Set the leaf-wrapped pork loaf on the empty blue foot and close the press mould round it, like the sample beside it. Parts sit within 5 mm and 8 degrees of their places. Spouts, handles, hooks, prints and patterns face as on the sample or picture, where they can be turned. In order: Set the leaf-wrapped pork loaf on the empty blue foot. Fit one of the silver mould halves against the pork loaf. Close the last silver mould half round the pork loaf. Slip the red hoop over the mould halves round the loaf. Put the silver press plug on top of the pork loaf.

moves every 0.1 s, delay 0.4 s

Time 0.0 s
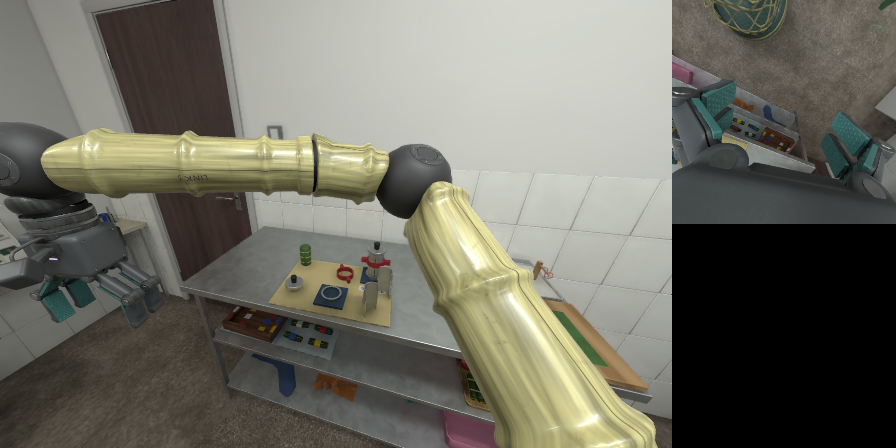C524 R408571319500600500400500508112e526523341

hold
B505500500
B518500500
B534500500
B543500500
B544500500
B536500500
B522500500
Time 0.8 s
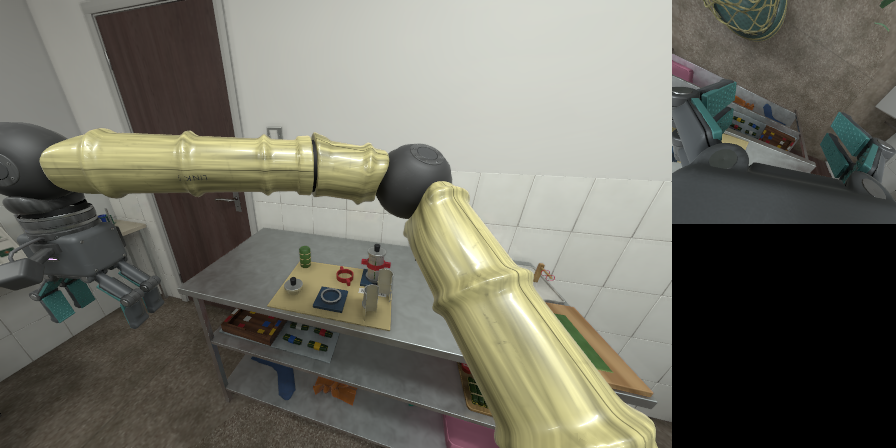C524 R408570319500600500400500508112e526523340

hold
hold
hold
hold
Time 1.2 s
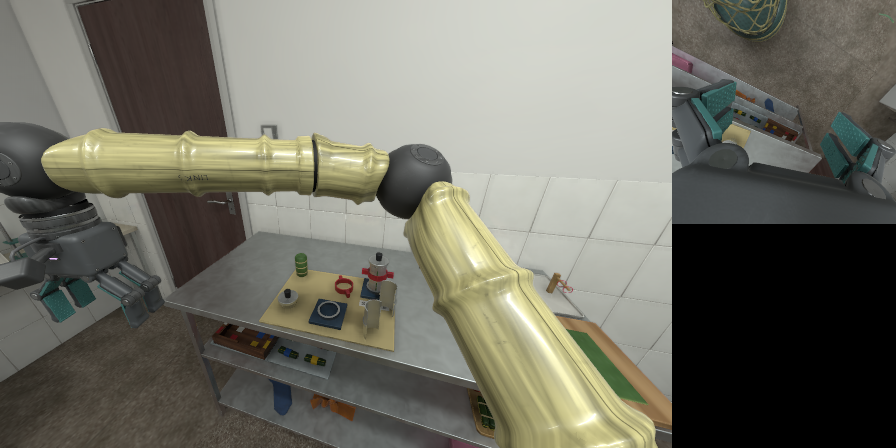C524 R408571319500600499400500508112e526523339

hold
hold
hold
hold
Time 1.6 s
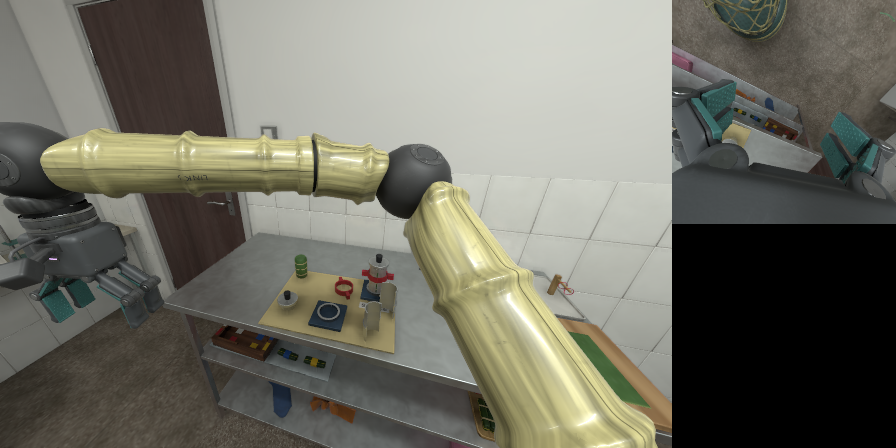C524 R408571319500600500400500508112e526523341

hold
R504502511500501500462
R510505524
R516508538500503500500
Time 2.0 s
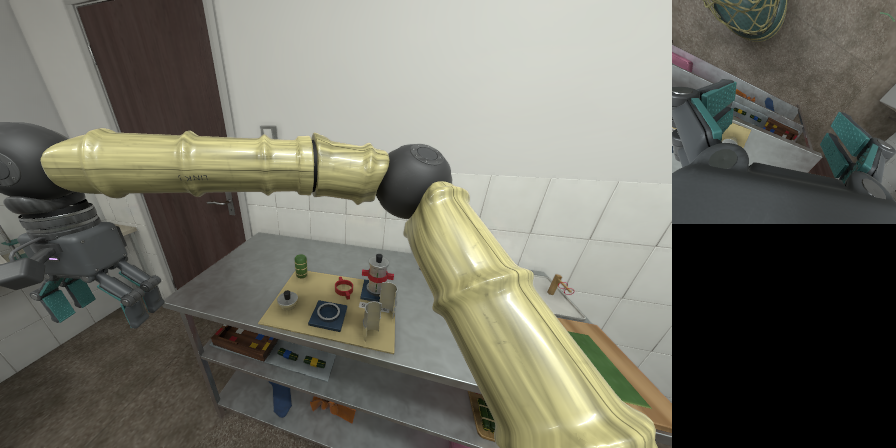C524 R408571319500600500400500508112e526523341

R519510548500504500500
R521510553500505500500
R521510553500505500500
R521511553501506500500
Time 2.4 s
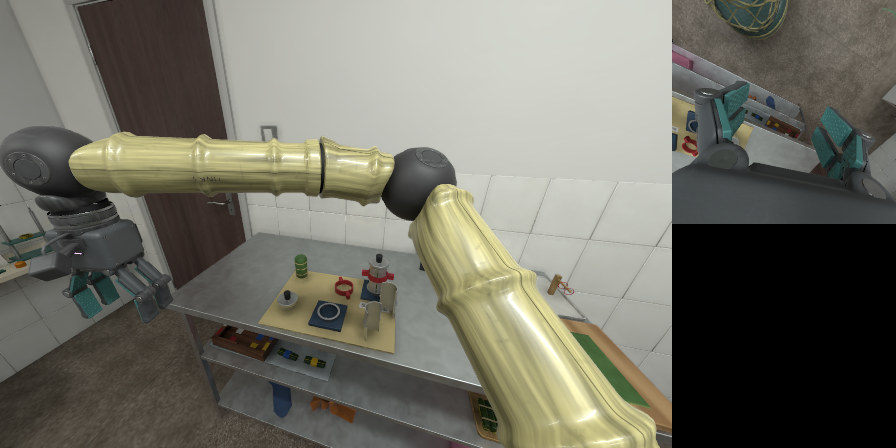C524 R411572326500600500400500509078e529525342

R521511553501507500500
R521511553500507500500
R521511554501507500500
R521511553501507499500
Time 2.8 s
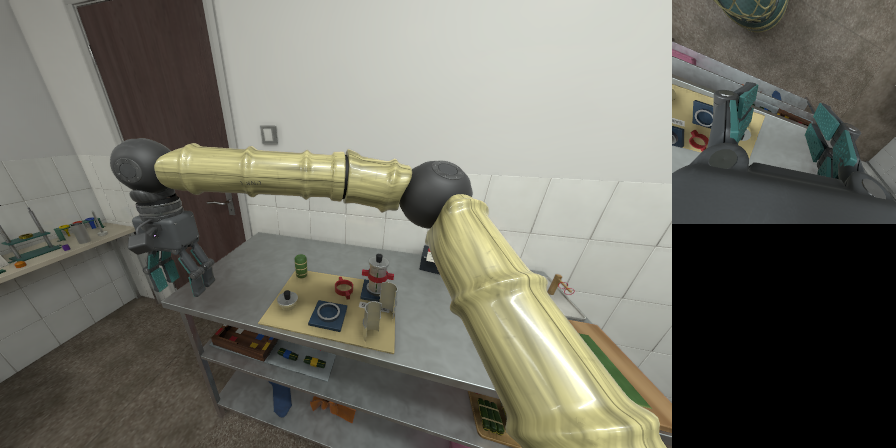C524 R420577348500600499401500516074e538530347

R520511552501507499500
R520512552501508500500
R521513553501508500500
R521514553501508500500
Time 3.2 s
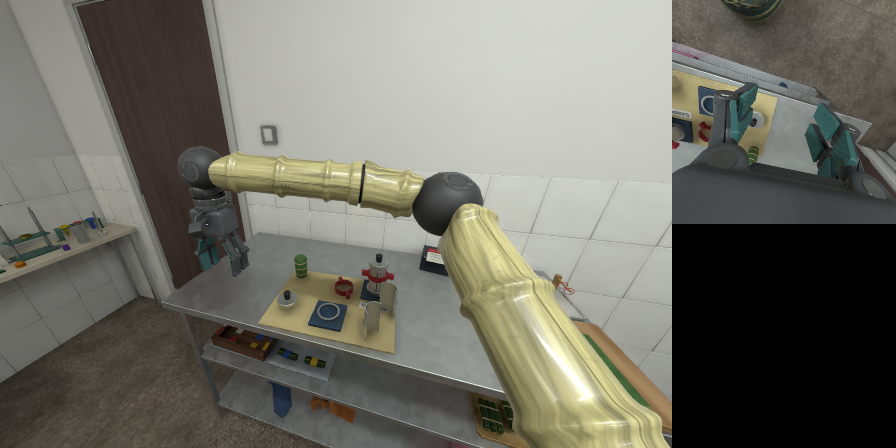C524 R429582372500600499404500527074e546536350

R520514552501507500500
R520514551501507500500
R520515551501507500500
R520517552501507500500
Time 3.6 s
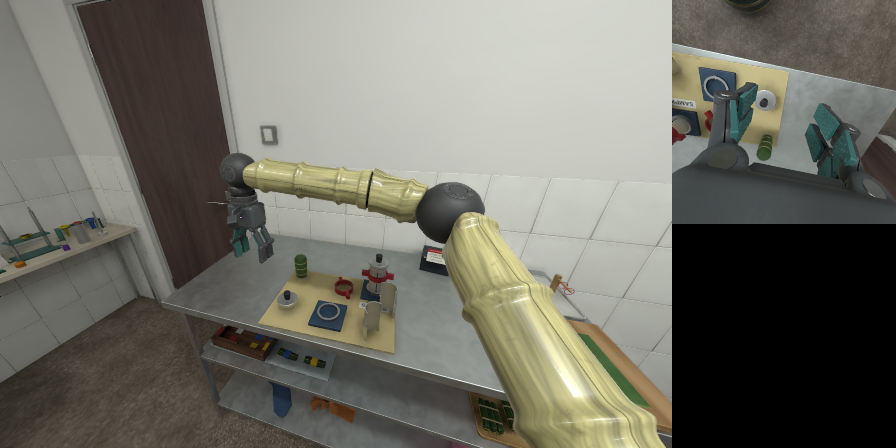C524 R438587395500600499407500538074e549541352

R519519551501506500500
R518521550501506500500
R518523549501506499500
R517527546502505499500
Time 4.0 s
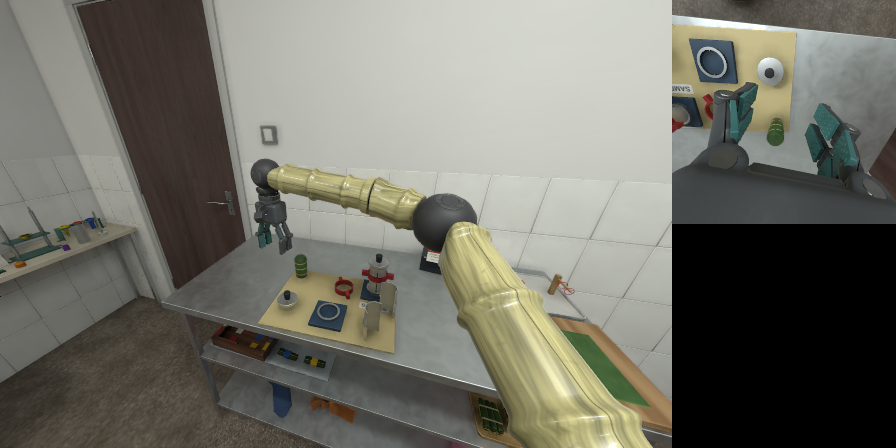C524 R447594418500600499412500548074e549547354

R515530540502504500500
R510528527
R505523514501501500500
R500513505
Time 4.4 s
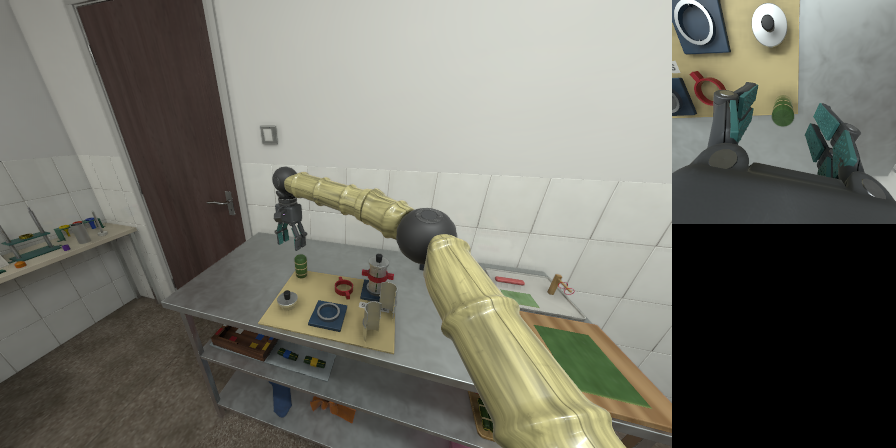C524 R455603439500600499417501555074e542555356

hold
hold
hold
R499511500
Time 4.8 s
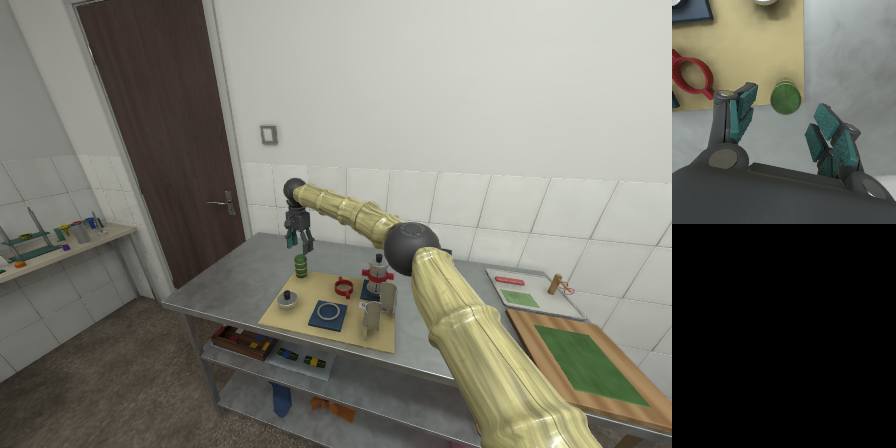C524 R460614450500600499418500558074e537563357

R498524500
R499532500
R500531500501500500500
R500525500
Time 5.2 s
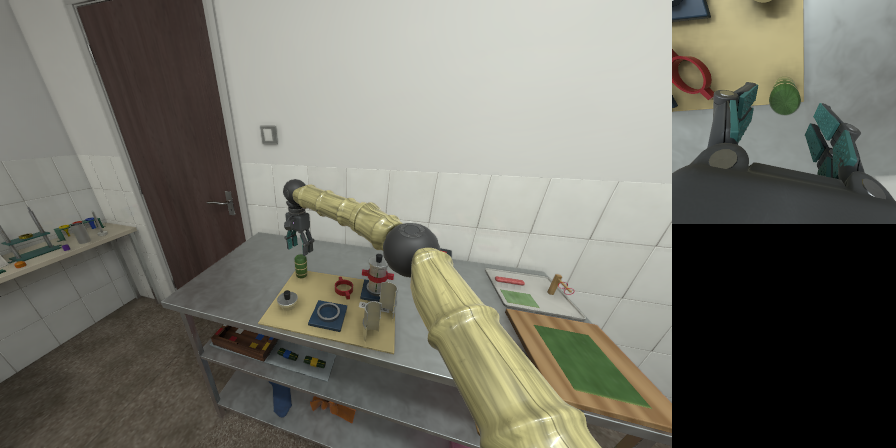C524 R459615450500600500418500558074e536564357

R500517500
R500508500
hold
hold
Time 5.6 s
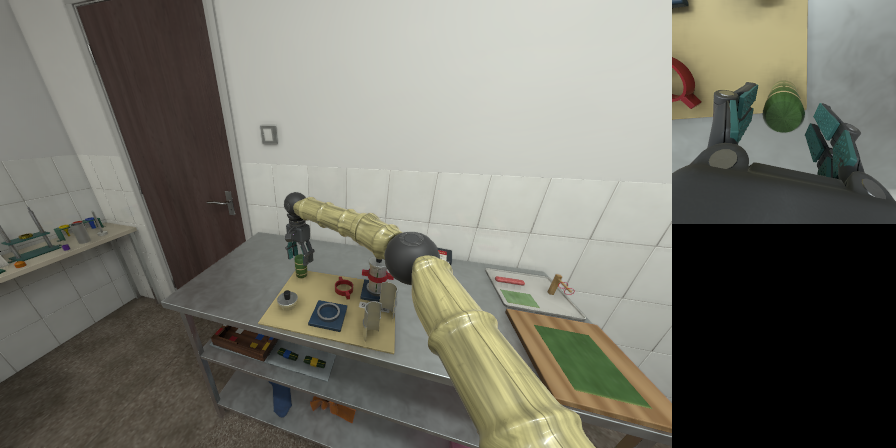C524 R459628450500600501418500558074e538569358

R500500500
R499500500500500500467
hold
hold
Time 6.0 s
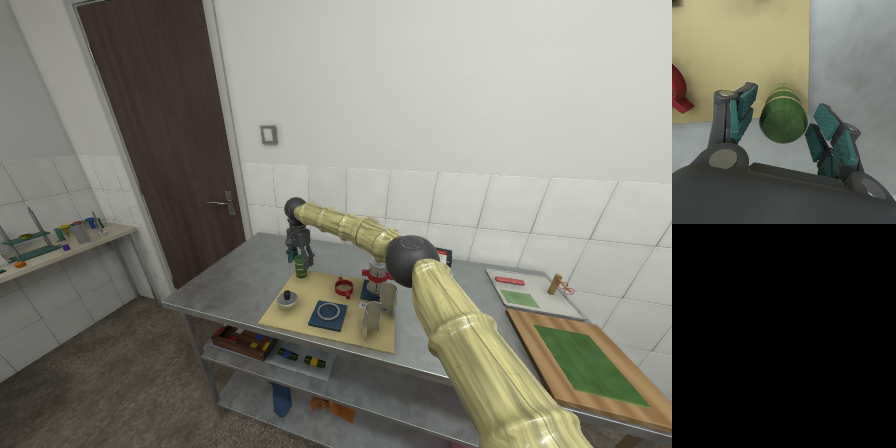C524 R459631450500600501418500558074e538572359

hold
R501498500
R502489498
R504477493
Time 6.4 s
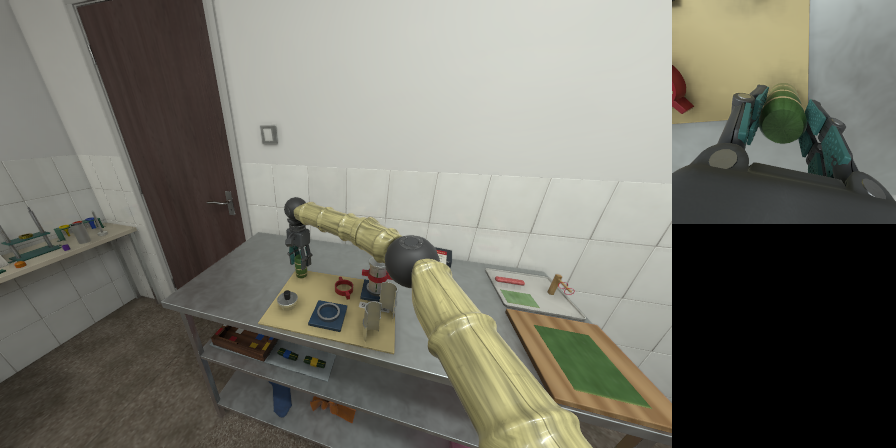C524 R459631450500600501418499558047e538572359

R511471478
R519473463
R526482454
R527489451
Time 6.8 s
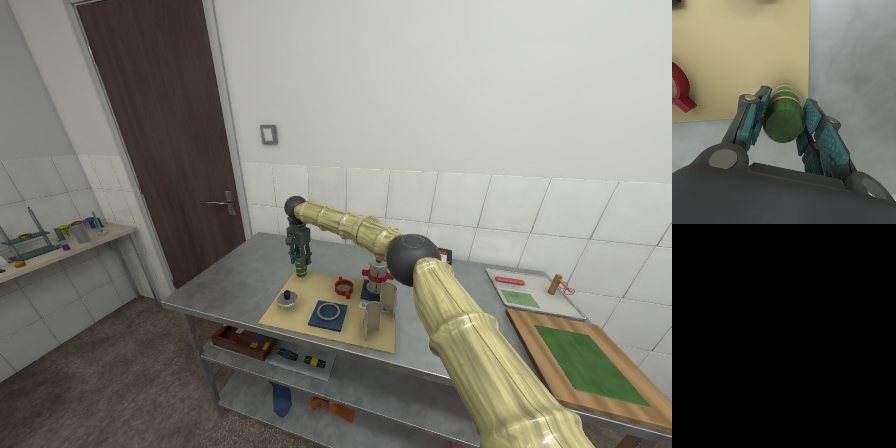C524 R459629449500600501418500558043e539571358

R527495450498500500500
R527497450
R528500449
R527501450
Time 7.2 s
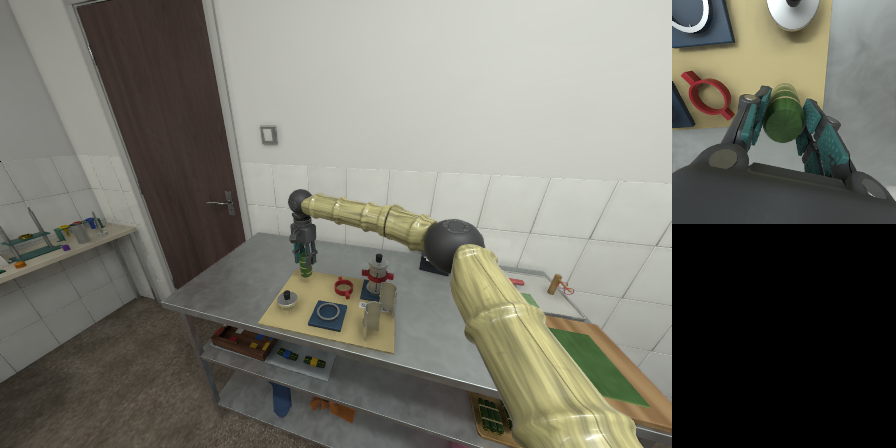C524 R468620433500600502418499558042e559562358

R525503452
R523506456
R518508467
R511509480e517507495
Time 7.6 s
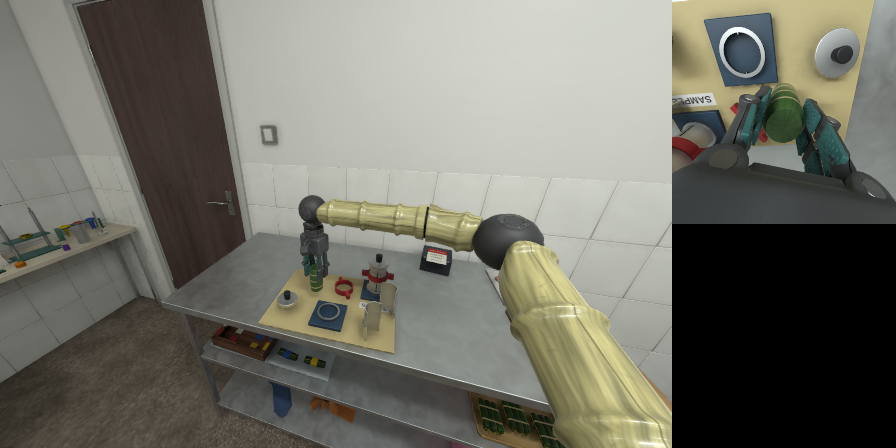C524 R480619412500600501418499558042e582557353

R504507491e507507499
hold
hold
hold
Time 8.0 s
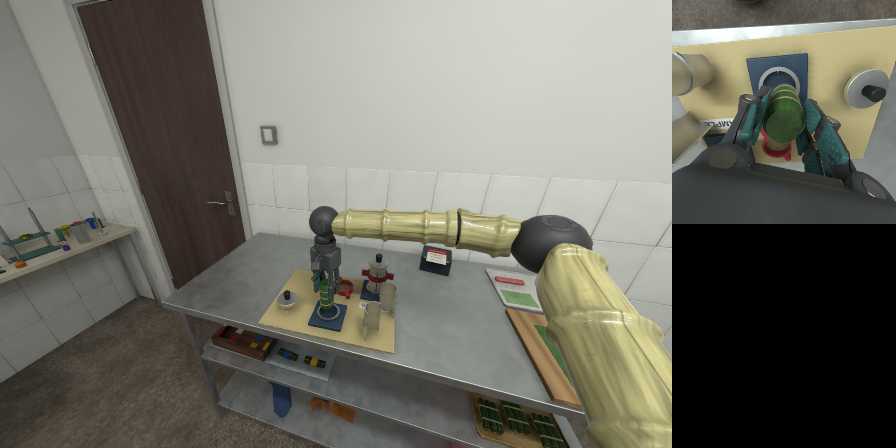C524 R489622395500600501418500558042e598555348

R500503498
R500508497
R499510498
R499509499
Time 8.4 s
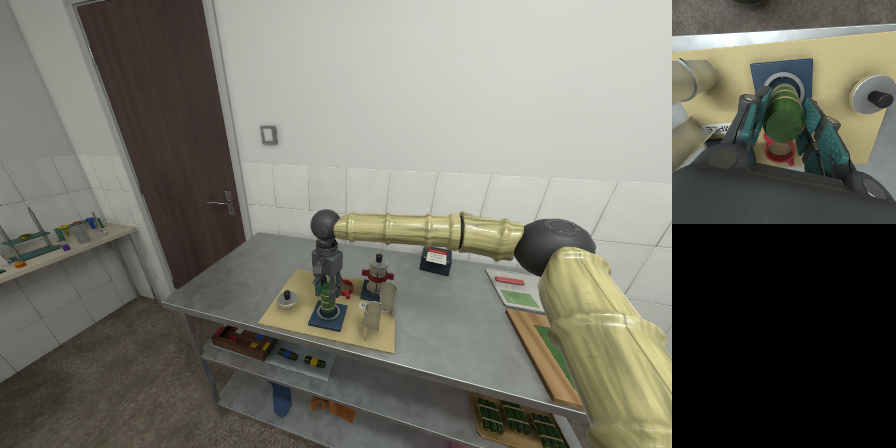C524 R490623394500600500418500558042e600557347

R500506499
hold
hold
hold
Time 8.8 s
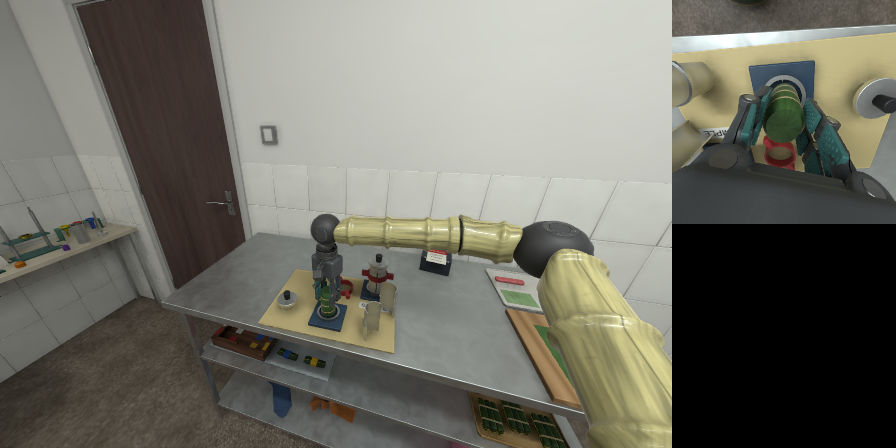C524 R489627393500600500418500558042e600558348

R500501500500500500537
hold
hold
hold
R499499500
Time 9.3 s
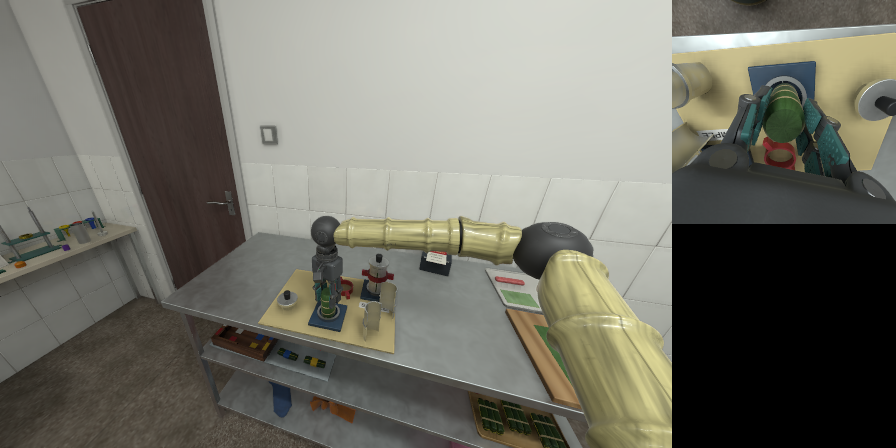C524 R490628393500600500418500558042e600559348

hold
R500498500
R500489500
R501478500
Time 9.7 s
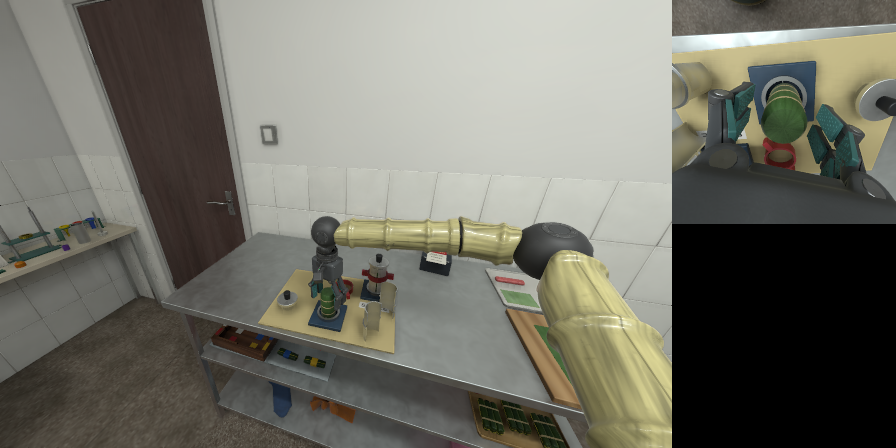C524 R490628393500600500418500558079e601559348

R507466499500502500500
R516461499500504500500
R533470500500507500500
R549485501500509500500
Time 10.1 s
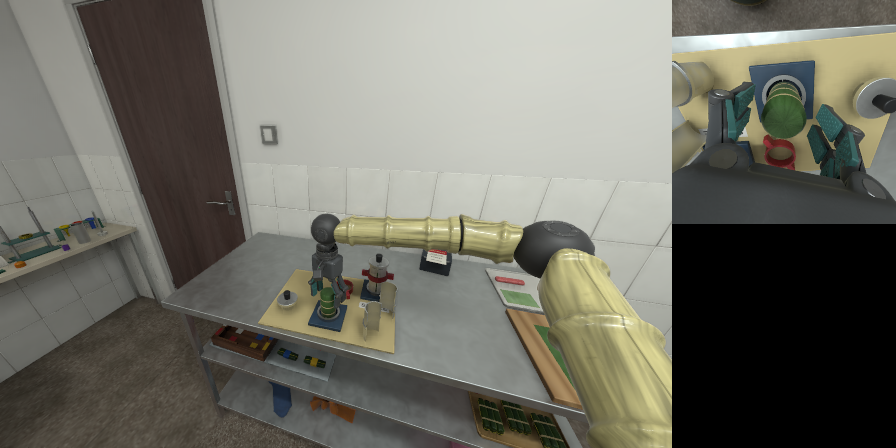C524 R490625393500600500418500558079e600558347

R557498502500510500500e543504478
R557503501499511500500e543508477
R555506500499510500500e540508476
R552505500500509499500e536506476
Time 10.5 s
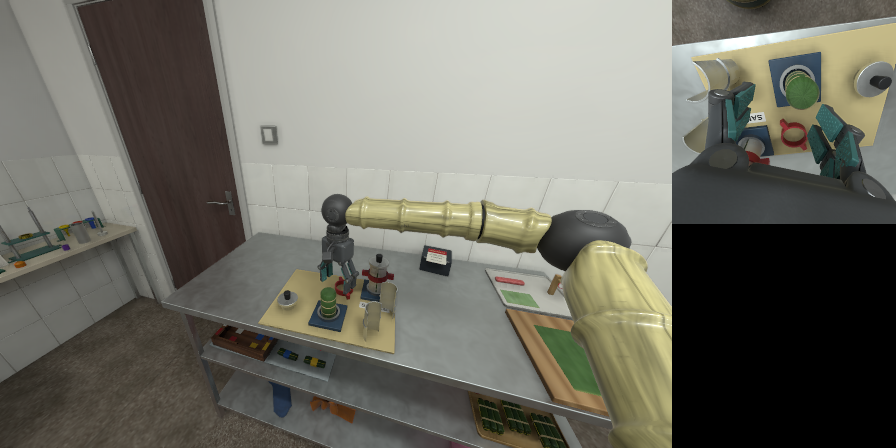C524 R500612393500600500423500564079e607551343

R542504500500506499500
R528502501499503500500
R513502501
hold
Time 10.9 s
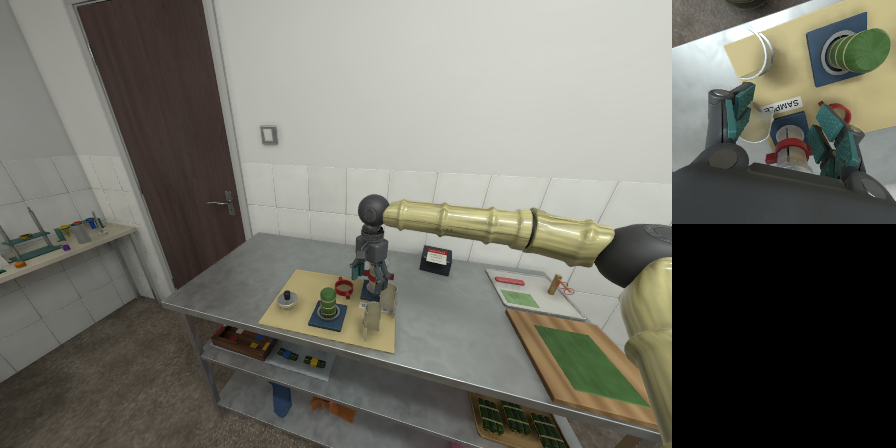C524 R524613394500600500434500575079e625553332

hold
hold
hold
R500507500501500499500
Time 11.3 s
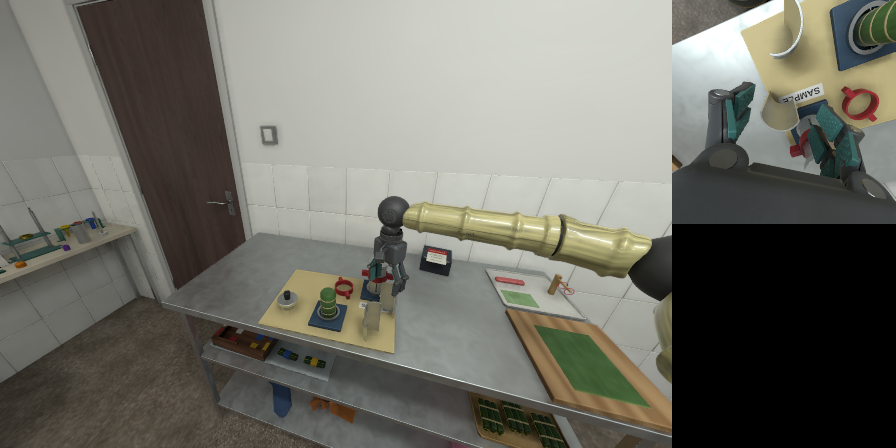C524 R535614394500600499437500578079e634555326

R501516500
R500521500
R500520500
R499516500
R500512500
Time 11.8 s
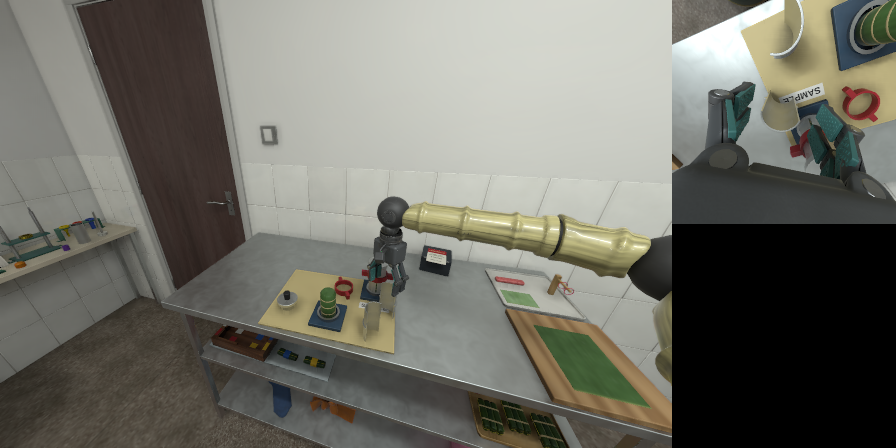C524 R535615394500600500437500578079e634555326

R500507500
hold
hold
hold
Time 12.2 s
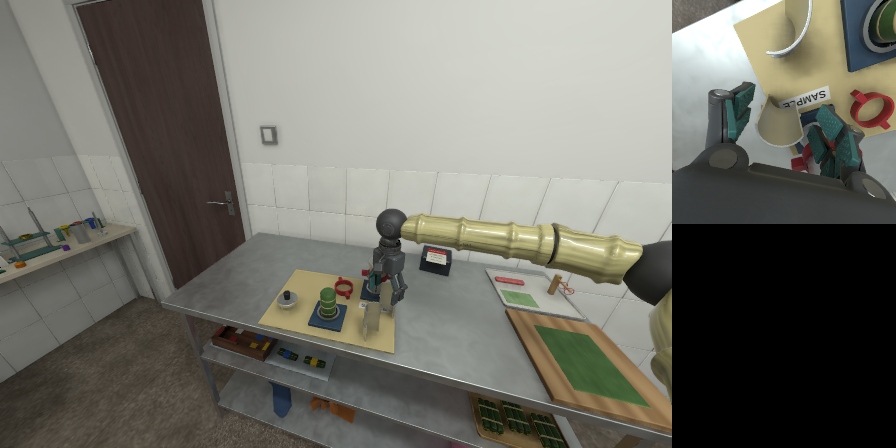C524 R535623394501600500437500578079e634559327

hold
R500499500500500500474
hold
hold
hold
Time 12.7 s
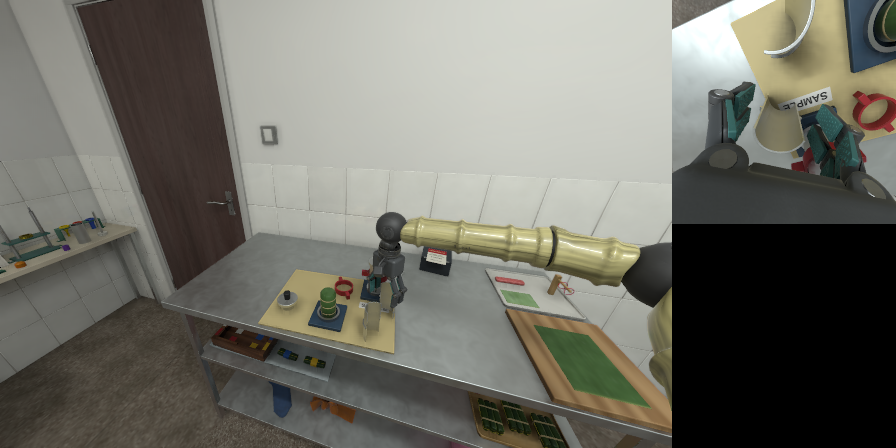C524 R535625394501600500437500578079e634559327

hold
hold
R499494500500501500500
R498484500500503500500
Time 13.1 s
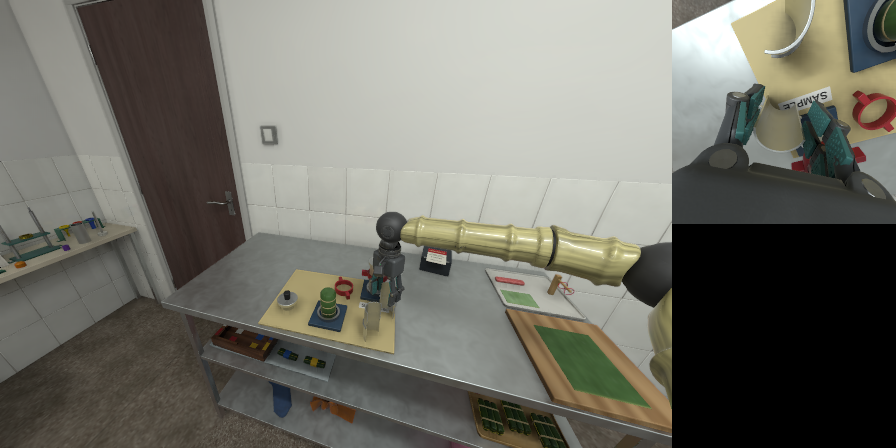C524 R535625394501600500437500578059e634559327

R491473499501509500500
R478466498501519500500e485482506
R464470497500527500500e474481514
R453484497500532500500e466482519
R448495498500534500500e462484521
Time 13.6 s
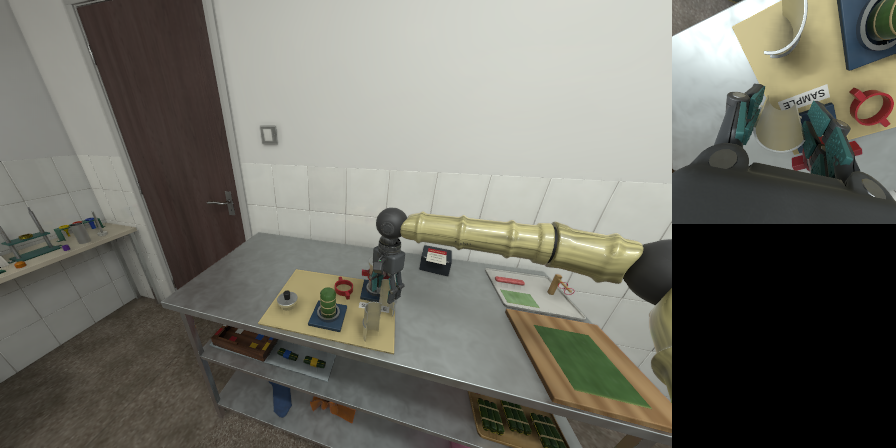C524 R534621394500600500440500580059e634558327

R446502497500535500500e459488522
R448506498500531500500
R452508499501525500500
R460508500501517501500
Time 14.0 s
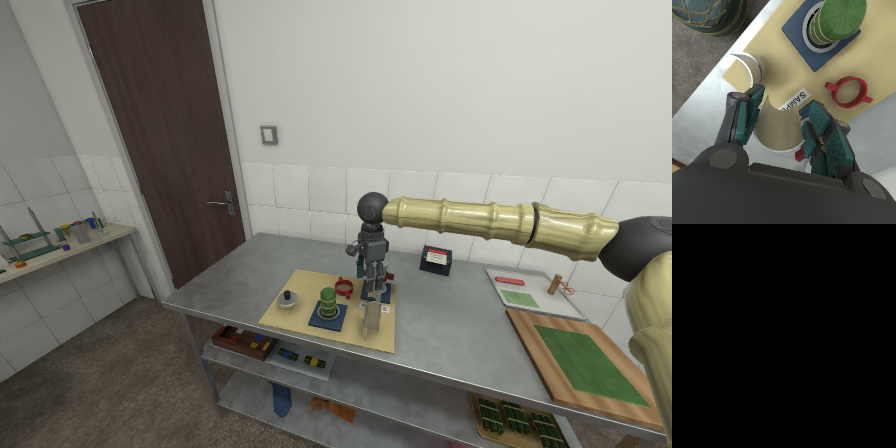C524 R518611393501600500478500597059e624550332

R472507501501508501500
R482507502
R486506503
R490505503
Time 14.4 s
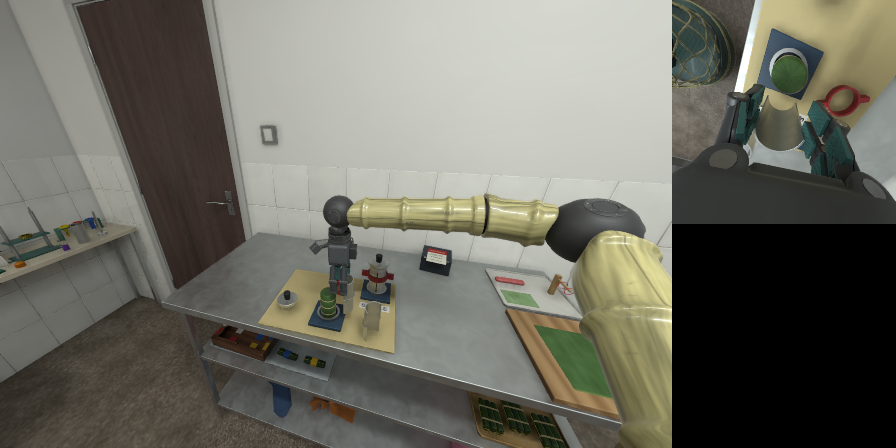C524 R497614392502600500520500598059e606545341

R495502501
hold
hold
R500500500
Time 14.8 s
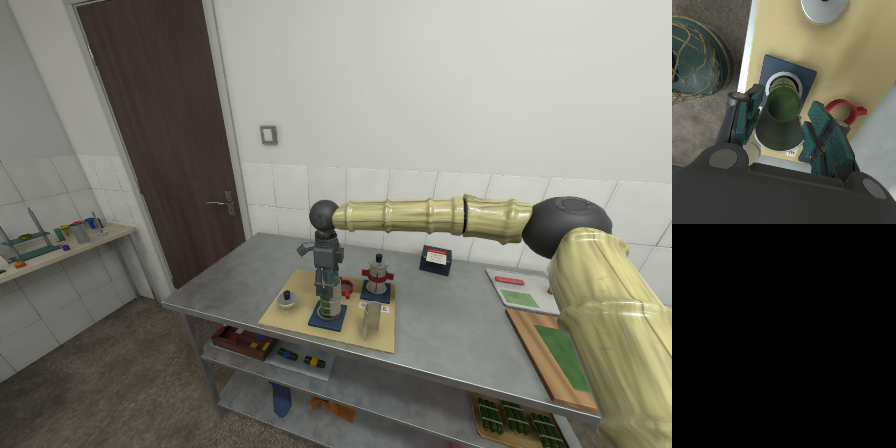C524 R489616393501600500523500597059e598545344

R499501500
R498502501499501500500
R496503501
R496504501
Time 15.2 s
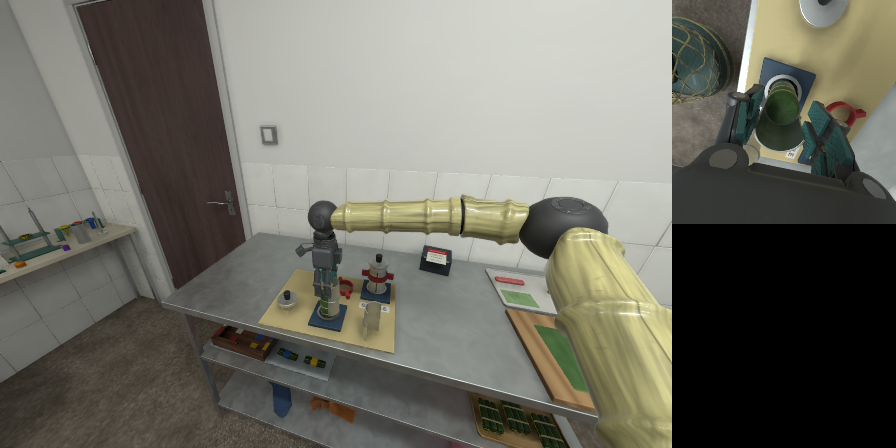C524 R488617394501600500523500597059e597546345

R498505500
R500505500
R500505500
R500505500
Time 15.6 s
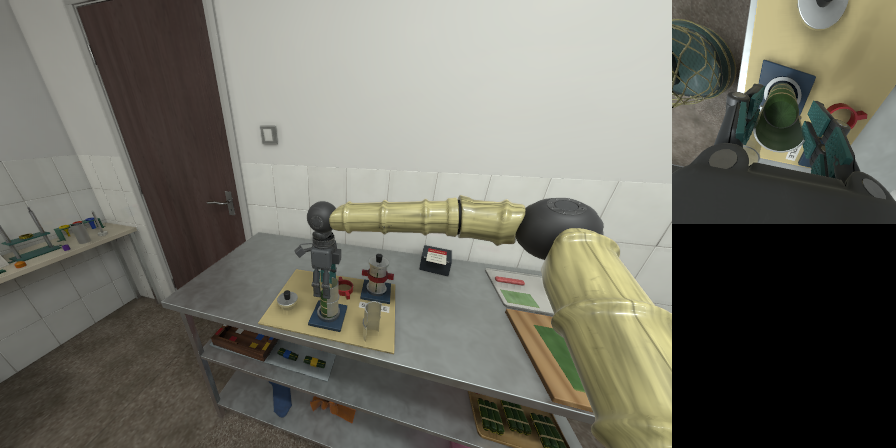C524 R487618394501600499524501597059e596546346

R500505499
R500504500
hold
hold
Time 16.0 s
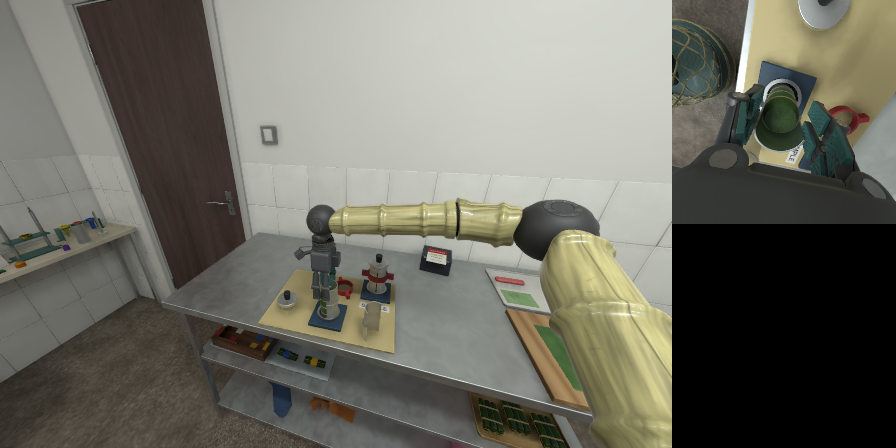C524 R487620394501600499524501597059e596547346

hold
R500501499500500500520
hold
hold
hold
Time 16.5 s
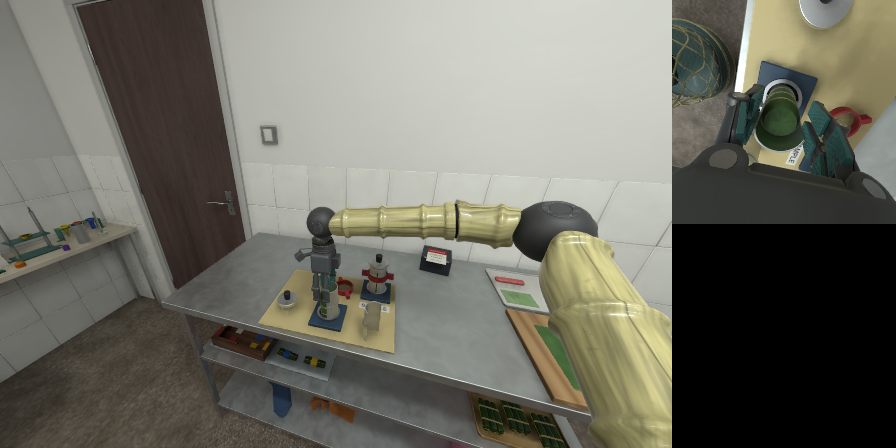C524 R487622394501600499524501597059e596548346

R499499500
hold
R500494500
R500484500
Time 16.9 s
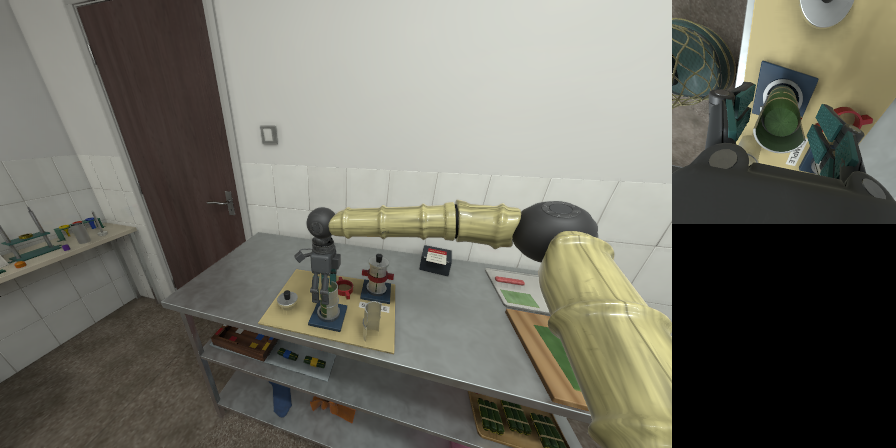C524 R487622394501600499524501597079e596548346

R501470499500503500500
R503457498500508500500
R510450495500512500500e508478488
R519450490500516500500
R531463485500518500500
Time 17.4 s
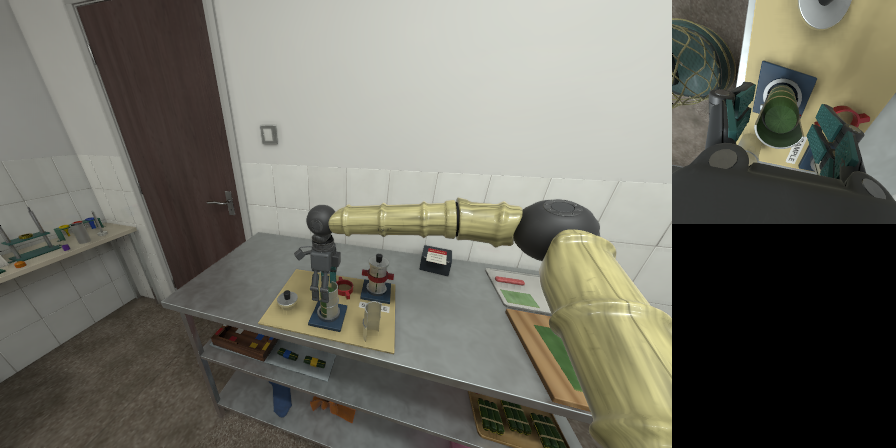C524 R487619394501600499524501597079e596546346

R543480480500519500500
R549497477500519500500
R550509478499519500500
R541524481499518500500
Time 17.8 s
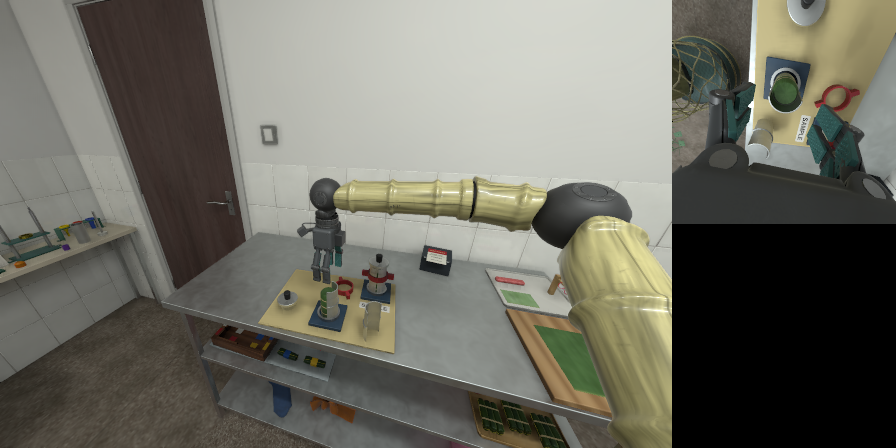C524 R491599392500600499540500592079e600537340

R528539487499515500500
R515543493500511500500e515518498
R506535497500507499500e507516503
R501522498
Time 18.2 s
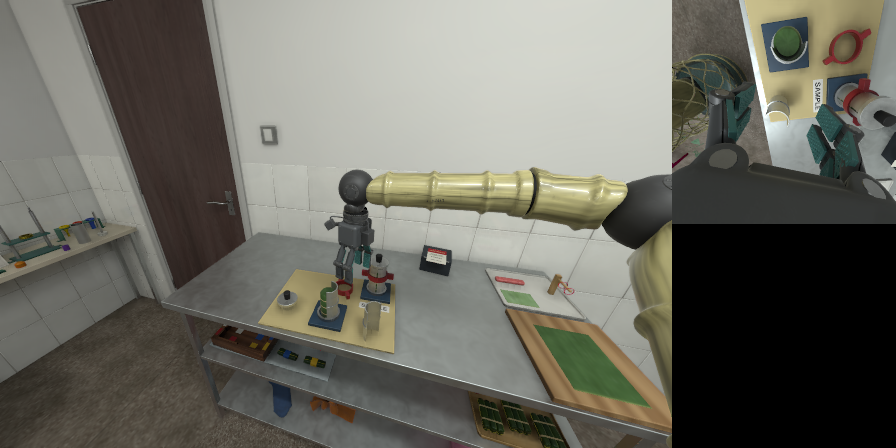C524 R511596383500600500564500576079e618533328

hold
R499501500
hold
R500500500
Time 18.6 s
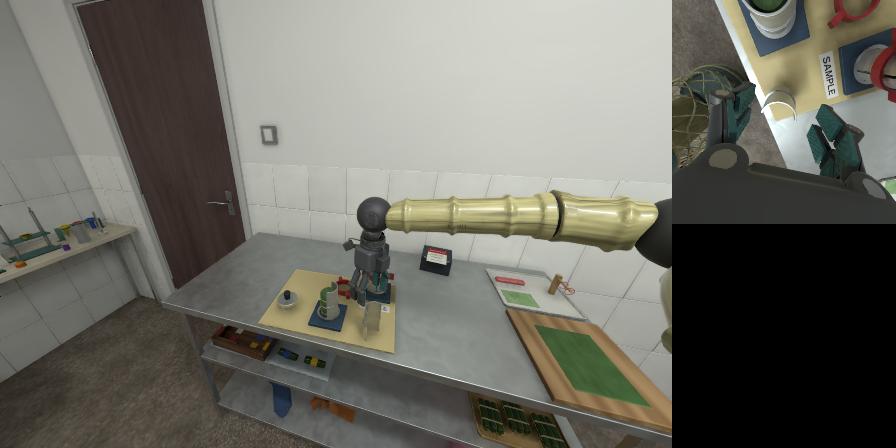C524 R519612379500600500577500564079e626539326

R500507500
R499520500500501500500
R499526501
R500524501
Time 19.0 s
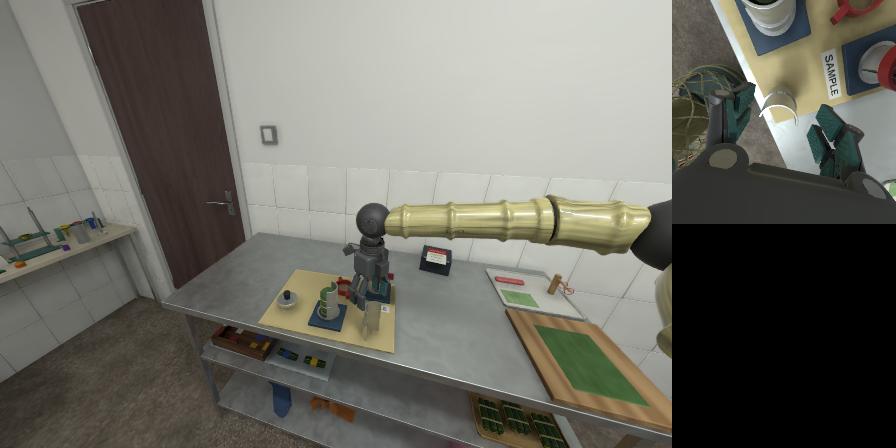C524 R519614379500600499577500564079e626540326

R500516500
hold
R499501499
hold
